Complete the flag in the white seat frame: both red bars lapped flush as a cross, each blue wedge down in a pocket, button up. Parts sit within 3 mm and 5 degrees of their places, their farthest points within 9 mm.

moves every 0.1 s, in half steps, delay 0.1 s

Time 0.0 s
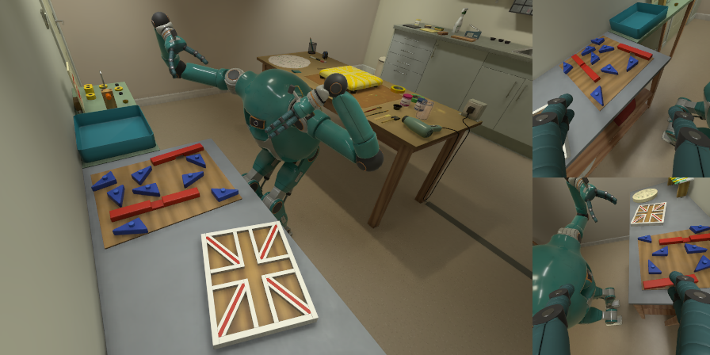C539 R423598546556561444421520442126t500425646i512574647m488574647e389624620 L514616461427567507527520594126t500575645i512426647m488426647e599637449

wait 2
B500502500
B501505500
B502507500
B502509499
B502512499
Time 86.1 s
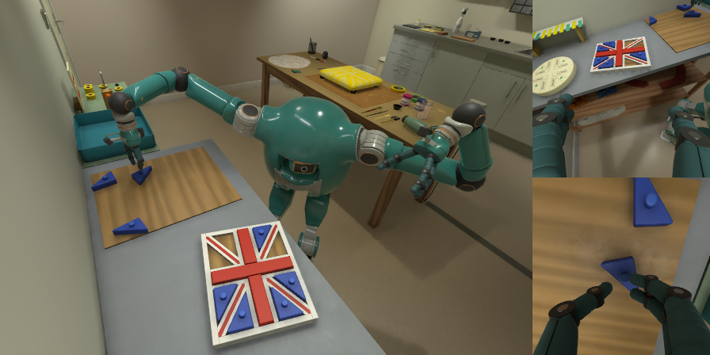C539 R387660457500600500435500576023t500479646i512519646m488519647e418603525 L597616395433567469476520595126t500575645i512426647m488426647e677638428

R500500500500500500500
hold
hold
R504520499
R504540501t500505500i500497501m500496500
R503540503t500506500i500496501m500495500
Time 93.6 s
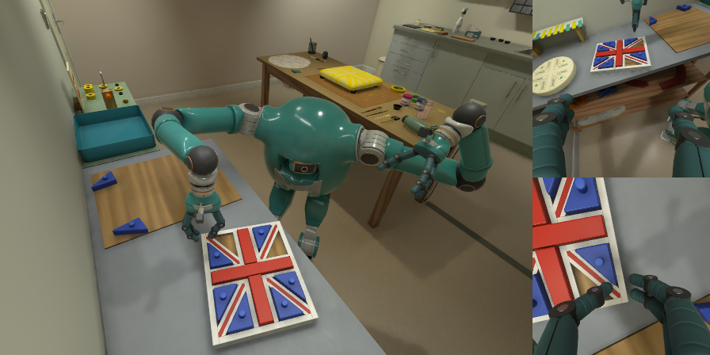C539 R458654376491597478401489489022t500480645i512519646m488519646e421606450 L597616395433567469476520595126t500575645i512426647m488426647e677638428

R418492566445498518500
R413496570451498517500
R403498574470500514500
R398500578491500513500
R396500576501502512500
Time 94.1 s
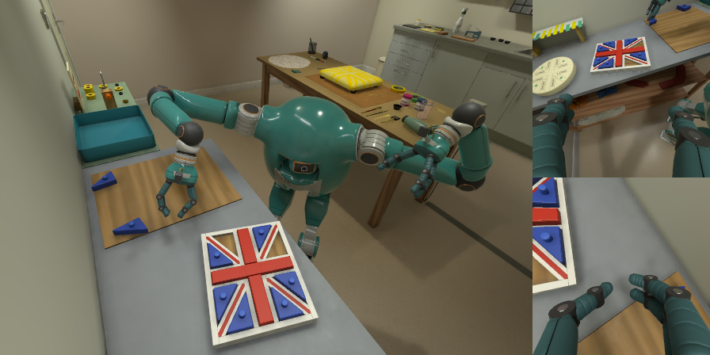C539 R433653394479582446404471494022t500480645i512519646m488519646e409606491 L597616395433567469476520595126t500575645i512426647m488426647e677638428

R394500577504502509500
R394500577506502509500
R392500577507502511500e524496593
R392500577507502511500e526500584
R396500576506502509500
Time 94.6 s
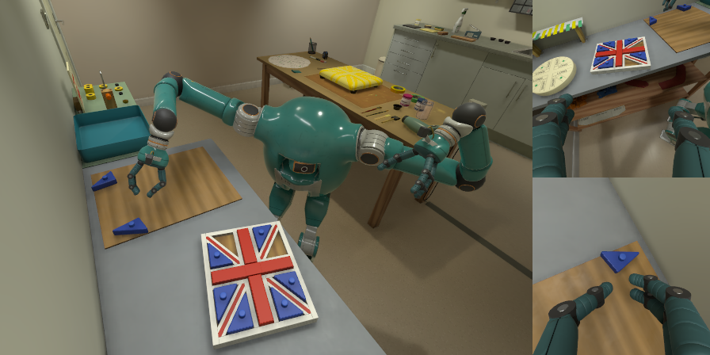C539 R404653415470582450407463494022t500480645i512519646m488519646e414604519 L597616395433567469476520595126t500575645i512426647m488426647e677638428

R396500576510502506500
R395502574516502498500
R401502565529500484500
R411502556543498473500
R422506549547498467500
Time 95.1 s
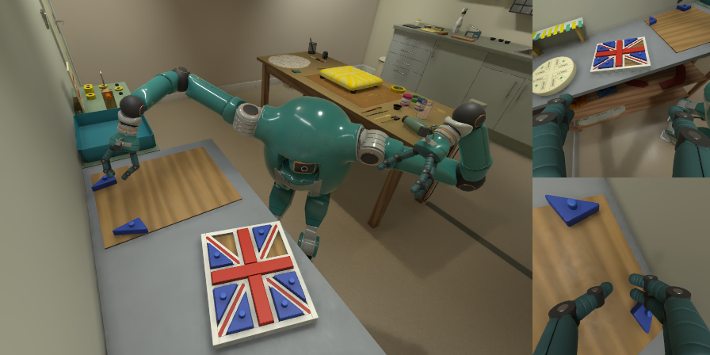C539 R377653434478593470404473487022t500480645i512519646m488519646e416603522 L597616395433567469476520595126t500575645i512426647m488426647e677637428

R429510545545498468500
R433516544539500474500
R433526544528500480500
R449530536518500489500
R472528520
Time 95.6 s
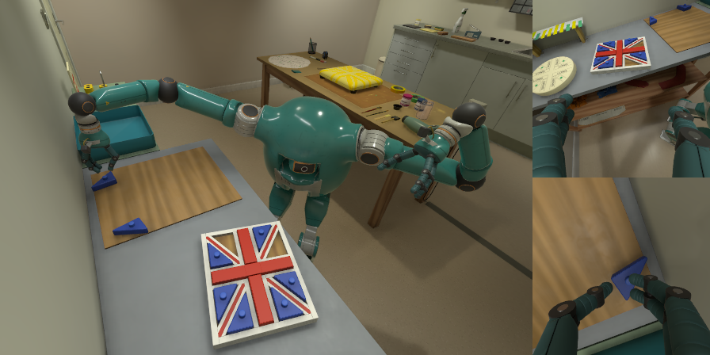C539 R359658447501600499402500483022t500480645i512519646m488519646e410607502 L597616395433567469476520595126t500575645i512426647m488426647e677637428

R487518507
hold
R500502500
hold
hold
R500518498
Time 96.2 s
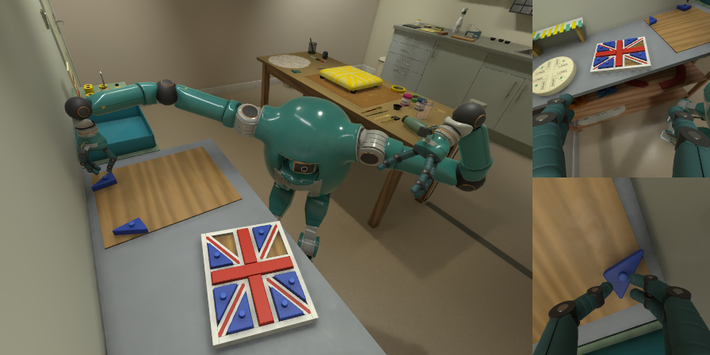C539 R358661448500600500402500483022t500480645i512519646m488519646e409608502 L597616395433567469476520595126t500575645i512426647m488426647e677637428

R501536498t500504500i500497500m500497500
R501538498t500505500m500496500
R500528500t500505500i500496500m500496500
R500516500t500505500i500496500m500496500
R500506500t500505500m500496500
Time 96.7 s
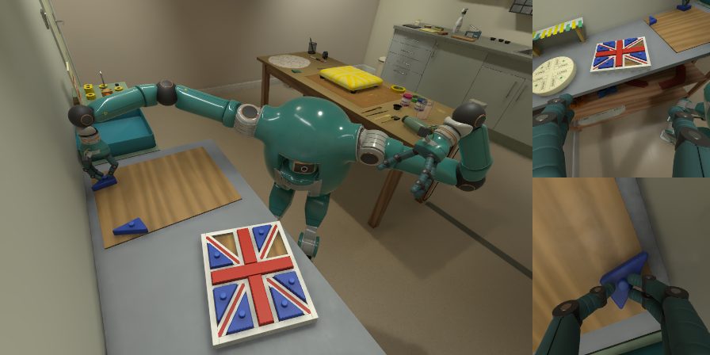C539 R358668447500600500402500483014t500485645i512515646m488516646e409608502 L597616395433567469476520595126t500575645i512426647m488426647e677637428

Ri500499500m500496500
Rt500502499m500499499
Rt500507497i500494498m500494498
Rt500513494i500489496m500490496
Rt500514493i500488495m500489495
